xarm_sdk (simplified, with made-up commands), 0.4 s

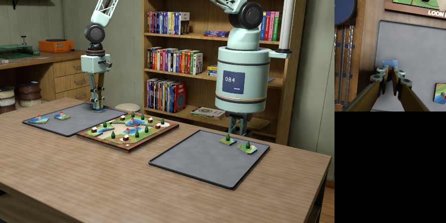R 685 -478 841, 0 0 -100, 100 -1 0, 12. Camera 1838 663 1298, -81 -51 -29, -54 84 2
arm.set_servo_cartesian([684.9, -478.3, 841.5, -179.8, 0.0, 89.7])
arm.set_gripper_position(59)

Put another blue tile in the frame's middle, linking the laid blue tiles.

arm.set_servo_cartesian([693.8, -456.8, 866.8, -179.9, 0.0, 81.6])
arm.set_gripper_position(0)
